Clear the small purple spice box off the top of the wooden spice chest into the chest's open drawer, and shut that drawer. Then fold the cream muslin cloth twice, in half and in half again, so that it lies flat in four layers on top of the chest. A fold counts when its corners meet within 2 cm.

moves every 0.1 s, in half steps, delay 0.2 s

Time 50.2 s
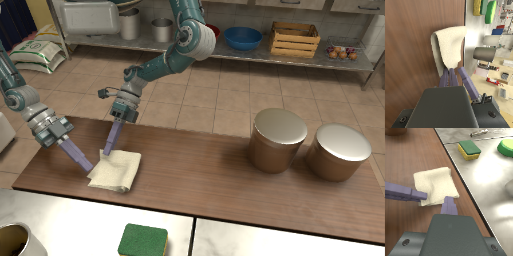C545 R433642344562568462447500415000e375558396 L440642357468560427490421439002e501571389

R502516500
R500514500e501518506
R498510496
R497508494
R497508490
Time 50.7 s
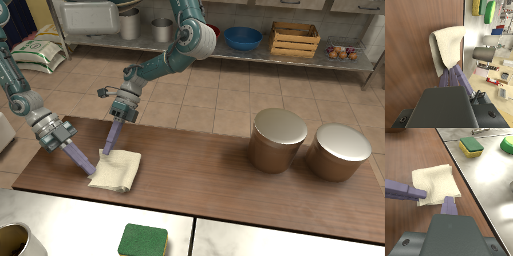C545 R434645344562568462447500415000e377561397 L440642357468560427490421439002e501571388

R496508485
R498508484
R498508484
R498508486
R497508488
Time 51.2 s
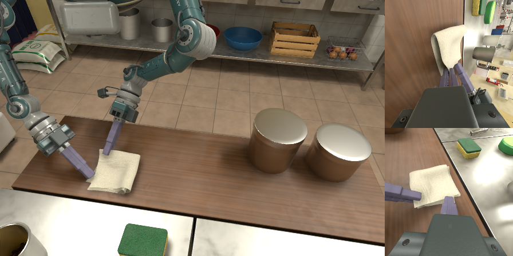C545 R434646341563568462448500415000e380563397 L440642357468560427490421439002e501571388

R497508492
hold
hold
hold
R494500501
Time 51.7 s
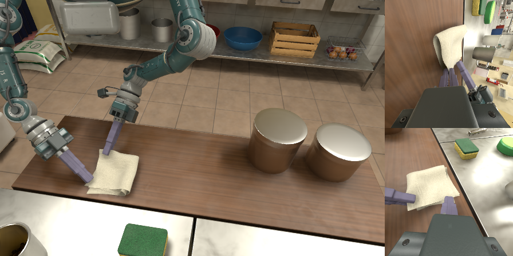C545 R434646338563568462448501415000e383565398 L440642357468560427490421439002e501571388

R489488505
R477476509
R464468514e432466498
R460468517
R464472516
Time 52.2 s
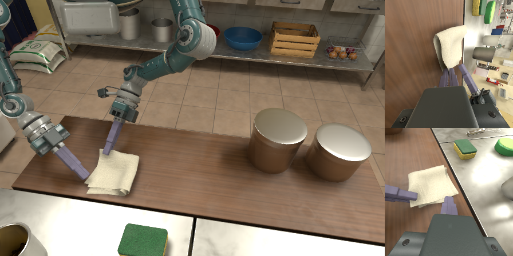C545 R430642339562568461447500415000e378562396 L440642357468560427490421439002e501571388

R479484510
hold
hold
hold
hold
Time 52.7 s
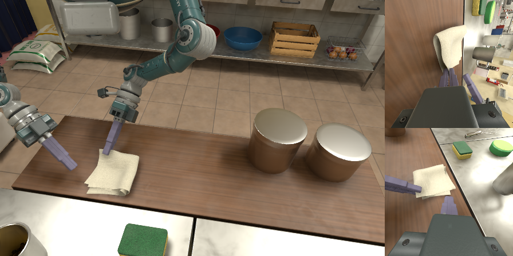C545 R424638342562568461447500415000e366556397 L440642357468560427490421439002e501571388

hold
R500500502
R502500502
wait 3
L501490490502496502500
L500478482506492505500
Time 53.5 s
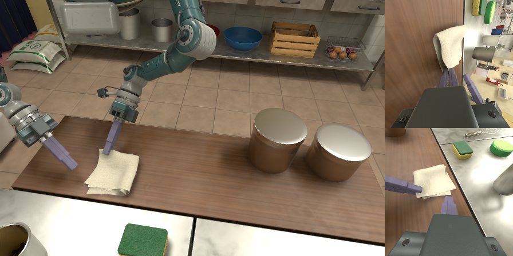C545 R424638342562568462447500415000e366556397 L440642357468560427490421439002e501571388

L501466474505488507500
L501464472505486507500
L502464468505484509500
L502464466505484511500
L504464468505482513500
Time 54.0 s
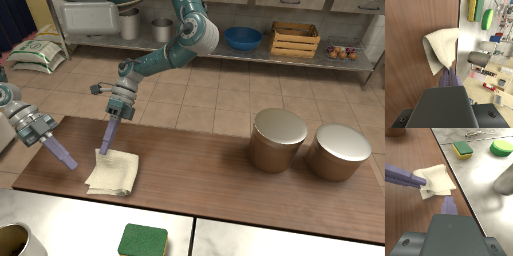C545 R424638342562568462447500415000e366556397 L441635352472562427500424435002e502567387

L506464466504480515500
L506466466502480514500
L506468464500482514500
L505474460501486512500
L503478456499488512500
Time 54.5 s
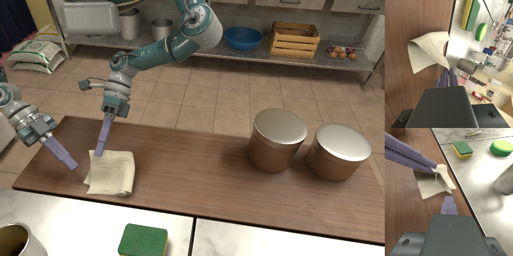C545 R424638342562568462447500415000e366556397 L442626343477562425520427434002e504562385

L503482458499490510500
L502488466499494508500
L502492480
L501496492498498502500
L500500500
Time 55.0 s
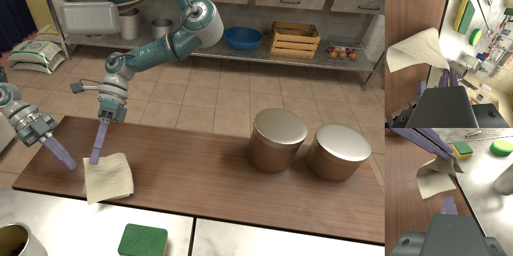C545 R424638342562568461447500415000e366556397 L443621333478559423532429437002e505560384

hold
hold
hold
hold
hold
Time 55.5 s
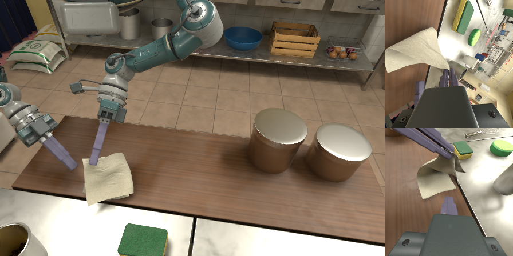C545 R424638342562568462447500415000e366556397 L443621332478559422532429438002e504560384

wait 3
L499510506500504496500
L501520512501506494500
L500528516501508492500
L498528518499508490500
L495528522499510488500
